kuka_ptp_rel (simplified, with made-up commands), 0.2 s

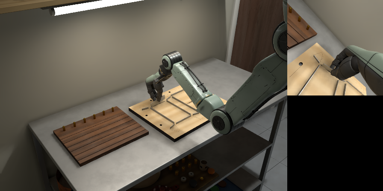R joints -2 22 96 -5 -85 -8, 692 9 55, -6 -16 -99, 99 10 -8, 0, tips 19 47 149, 30 63 150, 8 64 149, -13 52 68. Torso joints 639. Camera -299 771 798, 71 -49 -50, -57 -82 -1

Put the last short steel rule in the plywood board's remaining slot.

PTP_REL {A1 -0.28, A2 0.04, A3 -0.63, A4 -0.94, A5 0.30, A6 1.64}
